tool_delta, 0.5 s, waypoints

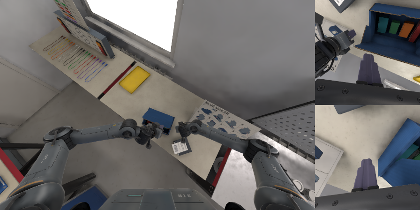R 189 879 150, 8 96 28, -97 14 -18, 0. L 26 711 116, 47 82 32, -82 27 51, 0. Base. Head 0 69. Camera 1005, 0 93 36, 100 0 0

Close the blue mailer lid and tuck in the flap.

R438472540474493440500 L500500500
